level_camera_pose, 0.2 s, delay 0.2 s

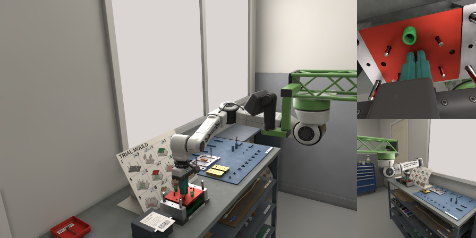R -15 630 1095, 0 100 0, 61 0 79, 5. Base. Camera 717, -2 26 96, 100 6 0
R496657524500600500561500579005 B500500500

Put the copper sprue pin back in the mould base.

R496660524500600500561500579000
